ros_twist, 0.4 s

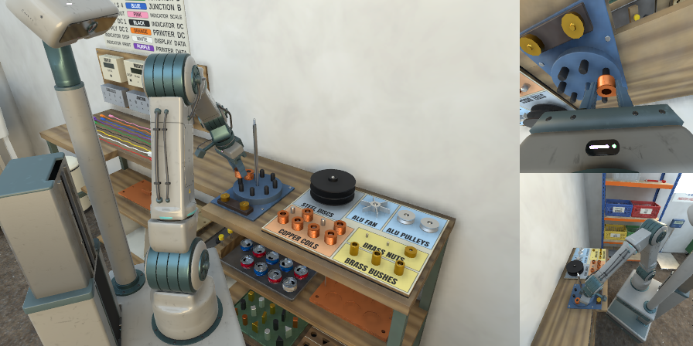R 300 420 80, 33 12 -94, -35 94 0, 32. Base. Camera 78 -622 668, 23 84 -49, 96 -29 -4

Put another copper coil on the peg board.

twist: {linear: {x: 0.034, y: -0.153, z: 0.054}, angular: {x: 0.00, y: 0.01, z: -0.24}}
gripper: {position: 0.020}
cmd_vel: {linear: {x: 0.000, y: 0.000}, angular: {z: 0.000}}
